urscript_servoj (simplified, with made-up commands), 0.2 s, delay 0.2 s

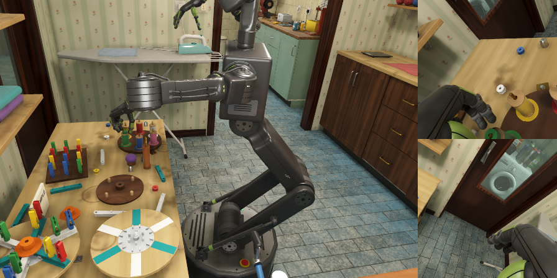R joints 46 111 3 114 114 -92 24, 287 -401 1206, 0 0 -100, 100 0 0, 96, tips 15 -12 123, 21 106 124, 4 106 125, -13 107 122, -28 104 102. L joints 96 38 -111 116 49 -59 77, 478 85 866, 0 0 -100, -96 29 0, 31, tips 15 -23 125, 24 -70 125, 6 -70 126, -10 -40 65, -21 -39 59. Torso joints 371. Base. Camera 99 1139 1437, 3 -87 -49, -100 -6 5
right: servoj([0.7961, 1.9335, 0.0494, 1.9962, 1.9835, -1.6039, 0.4143])
right: rq_move(0)
right: set_thumb([0.015, -0.012, 0.123])
right: set_index([0.021, 0.106, 0.124])
right: set_middle([0.004, 0.106, 0.125])
right: set_ring([-0.013, 0.107, 0.122])
right: set_little([-0.028, 0.104, 0.102])
left: servoj([1.6780, 0.6607, -1.9331, 2.0180, 0.8559, -1.0223, 1.3462])
left: rq_move(172)
left: set_thumb([0.015, -0.023, 0.125])
left: set_index([0.024, -0.070, 0.125])
left: set_middle([0.006, -0.070, 0.126])
left: set_ring([-0.010, -0.040, 0.065])
left: set_little([-0.021, -0.039, 0.059])
set_torso([0.371])
set_base([0.000, 0.000, 0.0000])

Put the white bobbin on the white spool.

left: servoj([1.7263, 0.5900, -1.9133, 1.9049, 0.9703, -0.9953, 1.2636])
left: set_thumb([0.015, -0.024, 0.125])
left: set_ring([-0.010, -0.041, 0.066])
set_base([0.000, 0.000, 0.0002])
